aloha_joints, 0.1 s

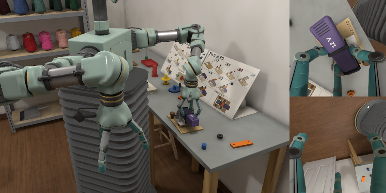R joints 7 101 6 115 -115 119 75, 327 -485 290, 0 0 -100, 0 100 0, 142, tips 0 -82 147, 71 41 147, -71 41 147. L joints 95 34 -116 120 -121 79 -79, 409 143 82, 0 -1 -100, -80 -60 0, 49, tips 0 37 147, 28 -16 146, -25 -15 145. Torso joints 411. Base. Camera 623 -986 732, -34 83 -44, 93 37 -3
[1.654, 0.600, -2.027, 2.089, -2.118, 1.380, -1.384, 0.35, 0.000, 0.037, 0.147, 0.028, -0.016, 0.146, -0.025, -0.015, 0.145, 0.116, 1.756, 0.098, 1.999, -2.016, 2.078, 1.308, 1.00, 0.000, -0.082, 0.147, 0.071, 0.041, 0.147, -0.071, 0.041, 0.147, 0.411, 0.000, 0.000, 0.000]

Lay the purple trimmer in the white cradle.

[1.646, 0.582, -2.036, 2.070, -2.115, 1.387, -1.390, 0.24, 0.000, 0.021, 0.142, 0.024, -0.004, 0.143, -0.023, -0.007, 0.143, 0.119, 1.756, 0.097, 2.000, -2.016, 2.079, 1.308, 1.00, 0.000, -0.082, 0.147, 0.071, 0.041, 0.147, -0.071, 0.041, 0.147, 0.411, 0.000, 0.000, 0.000]
